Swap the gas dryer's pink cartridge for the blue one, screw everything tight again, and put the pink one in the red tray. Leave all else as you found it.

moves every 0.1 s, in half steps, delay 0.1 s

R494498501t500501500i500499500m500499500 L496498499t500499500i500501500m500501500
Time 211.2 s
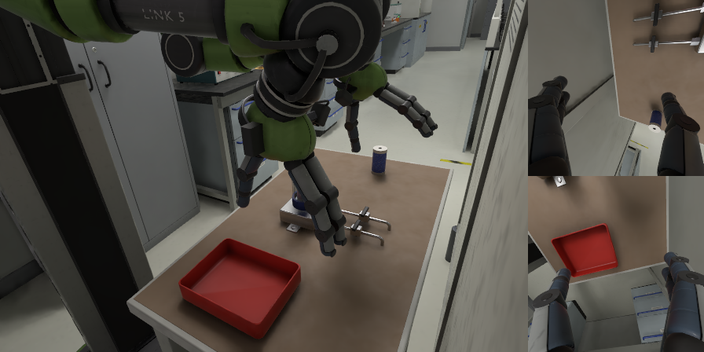C528 R499559332500600500573500432126t500425646i512574647m488574647e430480340 L551559388544588481438545564126t500575645i512426647m488426647e460515425

R496498499498504500500t500509500i500491500m500491500 L498496500498496498500t500491500i500509500m500509500
R497500496494510497500t500512500i500488500m500488500 L500496500494488497500t500488500i500512500m500512500
R499500492487524494500t500511500i500489500m500489500 L500494500487474494500t500489500i500511500m500511500
R498502488481540493500t500510499i500490499m500490499 L502492500479458491500t500489500i500511500m500511500
R493498489475556491500t500511500i500489500m500489500 L497490504473442490500t500499500i500501500m500501500
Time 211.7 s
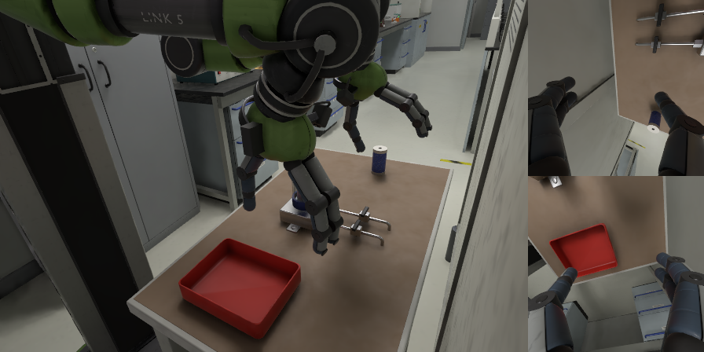C528 R499559331501600496568496427106t500438646i512561647m488561647e427484341 L551558388547586481433549557107t500563646i512439647m488439647e459516426

R485494490475568489500t500511500i500489500m500489500 L493488507469430494500t500488501i500509501m500509501
R474488497478576487500t500512500i500488500m500488500 L487488510466424498500t500497500i500503500m500503500
R463482503481580487500t500511500i500489500m500489500 L478492511465420504500t500497499
R454476514488582486500t500511500i500489500m500489500 L468494512467420508500t500498500i500501500m500501500
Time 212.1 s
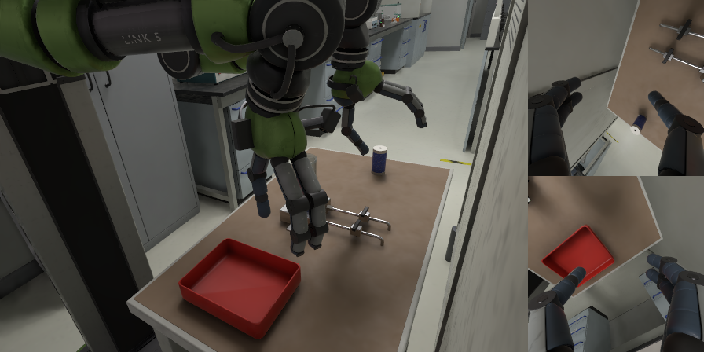C528 R497558330502598482536482408078t500452646i512547647m488547647e416497344 L551557389556582487421558519092t500555646i512446647m488446647e455517428

R443470523494584487500t500511500i500488500m500488500 L460496513468420514500t500481499i500514500m500514500
R433462534500584488500t500512500i500488500m500488500 L450498514469420520500t500499500i500502500m500502500
R424456542508584489500t500512500i500488500m500488500 L440500514470422526500t500491500i500508500m500508500
R417448552514582488500t500512500i500488500m500488500 L430500513472422531500t500509499i500494499m500494499
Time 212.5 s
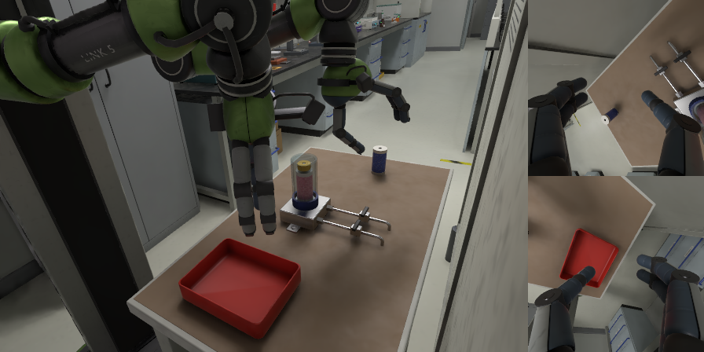C528 R489553333499597477490477403051t500465646i512533647m488533647e401508348 L545556392553585497418550472078t500547646i512452647m488452647e451519431

R412442559520582488500t500506499i500495499m500495499 L422500510473424537500
R411438565526576489500t500519494i500485496m500485496 L412498507476426541500
R413438565527568491500t500506498i500495499m500495499 L405494504478430547500
R428448557525554493500t500514495i500488497m500488497 L399492501481434550500
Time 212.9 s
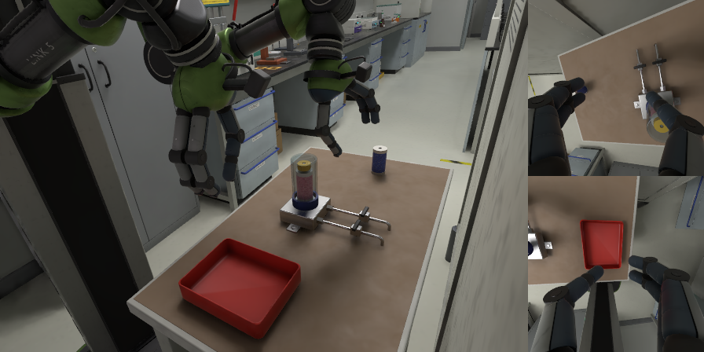C528 R475544343498599489447489416023t500481643i512521645m488521645e385516352 L532557393535594503430528434088t500553645i512448647m488448647e446520434

R446460543519538494500t500493503i500504502m500504502 L399488499483440552500
R466474528513522496500 L412488496488452545500
L432488497491464535500
R491494505504504501500 L456492498495478524500
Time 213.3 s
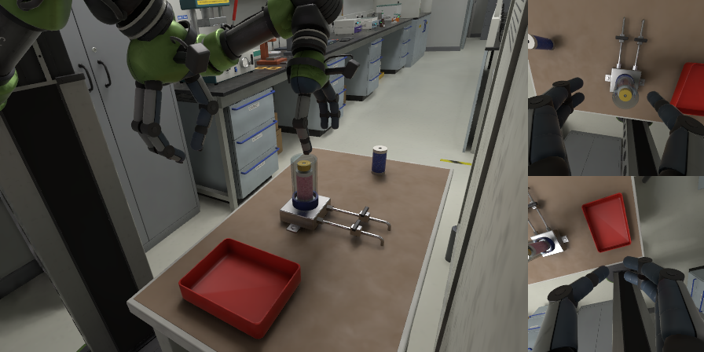C528 R467538350500600499431500428026t500478645i512521646m488521646e378518354 L516555393508600501451505413089t500554645i512447646m488447646e441520436

hold
hold
R498500500
hold
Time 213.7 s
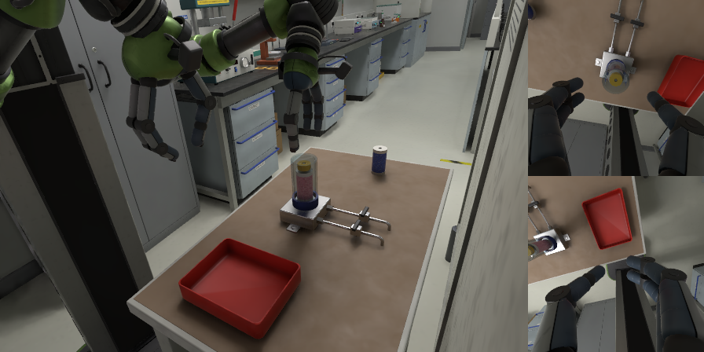C528 R467538350500600500430500429030t500476645i512523647m488523647e378518354 L512555393500600500457500410089t500554645i512447646m488447646e441521436

hold
hold
hold
R496498499 L496496499
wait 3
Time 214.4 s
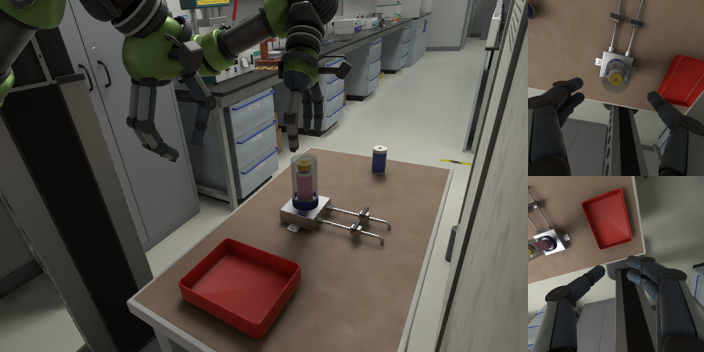C528 R467538350500600500430500429030t500476645i512523647m488523647e378518354 L512554393500600500457500410089t500554645i512447646m488447646e441521436

R496500501
R496510501e500510500 L498508502e500510500
R496526501e500526500 L498524502e502526500
R496544499e498544500 L498546502e500542500
R498560500e498554500 L498560500e498552500
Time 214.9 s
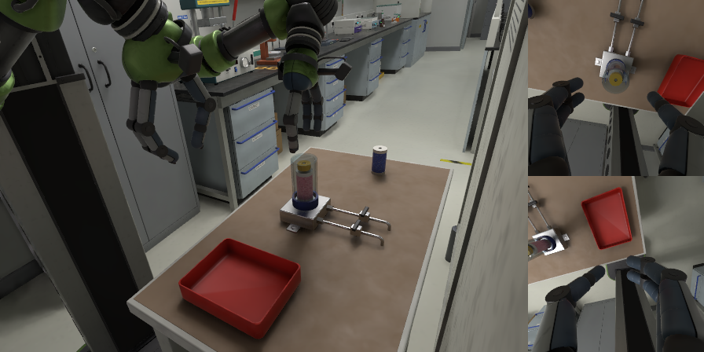C528 R466540350500600500430500429030t500476645i512523647m488523647e377521354 L512557393500600500457500410089t500554645i512447646m488447646e441524436

R498564500e496556499 L498566500e498556500
R498562500e498556500 L496562499e500556500
R498556500e500556500 L496556499e500556500
R496554499e500556500 L496552499e500556500
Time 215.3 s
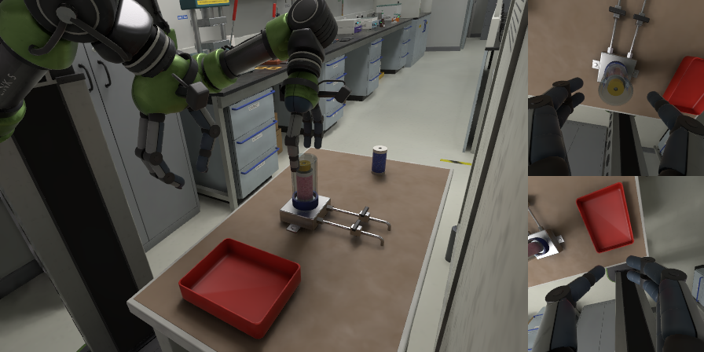C528 R466551350500600500430500429030t500476645i512523647m488523647e377530354 L512567393500600500457500410089t500554645i512447646m488447646e440533436

R496546499e504554499 L498544500e504556499
R498530500e506544499 L498530500e504546499
hold
hold
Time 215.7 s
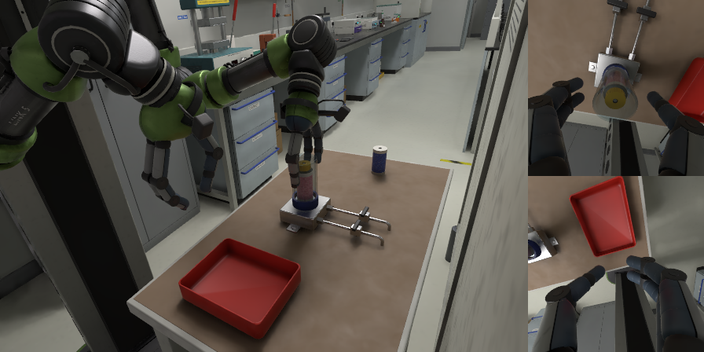C528 R466558350500600500430500429030t500476645i512523647m488523647e377538354 L512574393500600500457500410089t500554645i512447646m488447646e441540436

R496500501
R496500501
hold
hold
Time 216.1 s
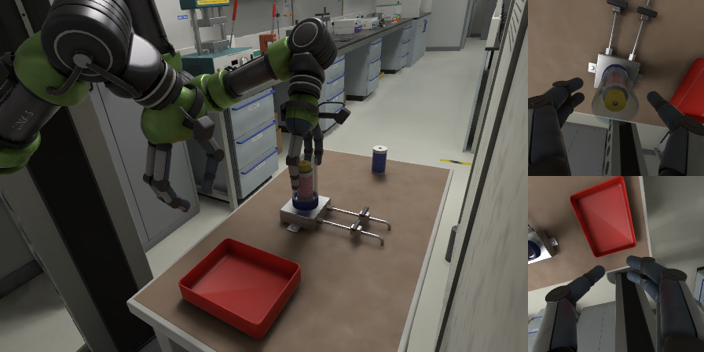C528 R466558350500600500430500429030t500476645i512523647m488523647e377538354 L512574393500600500457500410089t500554645i512447646m488447646e441541436

L498500500t500493500i500506500m500506500
L496502499t500487500i500512500m500512500
L496502499500502500500t500487500i500512500m500512500
L496504497t500487500i500512500m500512500
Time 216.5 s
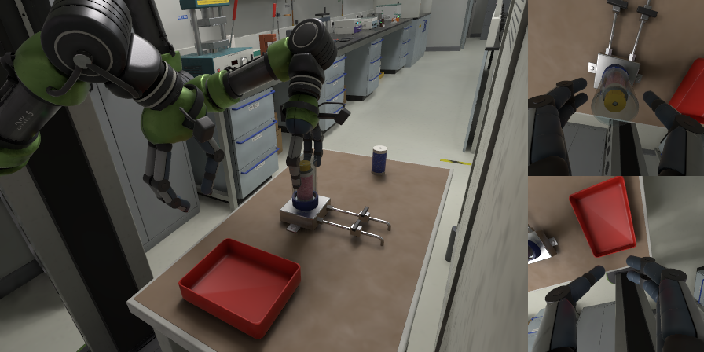C528 R466558350500600500430500429030t500476645i512523647m488523647e377538354 L512575393500600500457500410069t500543645i512457646m488457646e441541436

L496502497t500488500i500512500m500512500
L496502497t500490500i500512500m500512500
Lt500491498i500507499m500507499
L496500499500498500500t500479494i500516497m500516497
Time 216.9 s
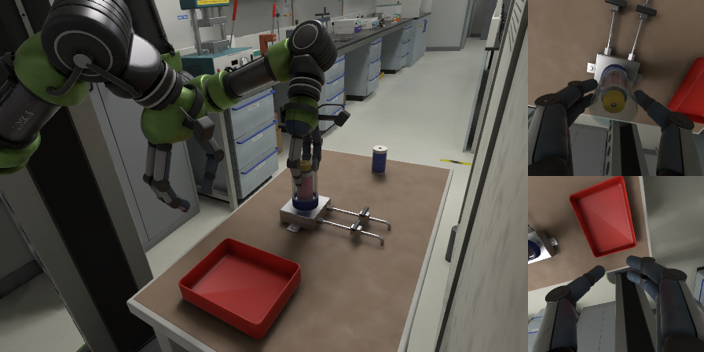C528 R466558350500600500430500429030t500476645i512523647m488523647e377538354 L512575392500600500456500410047t500531645i512468646m488467647e441541436

L496500499500494500500t500469488i500524493m500525493
L496500499500488500500t500472489
L498498500500474500500t500473490i500524493m500525493
L498498500500458500500t500475491i500522494m500524494
